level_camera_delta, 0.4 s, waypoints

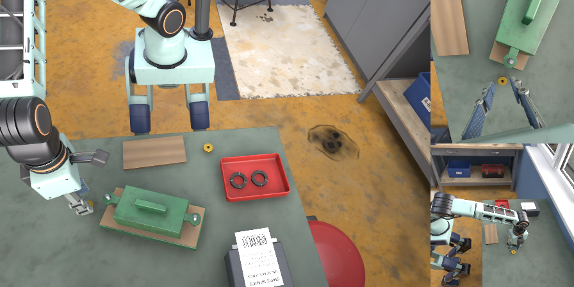R -247 596 225, 0 100 0, 40 0 -92, 42. Base. Camera 660, 7 84 54, 100 -9 0

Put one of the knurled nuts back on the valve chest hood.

R496537498500498500500 B500500500
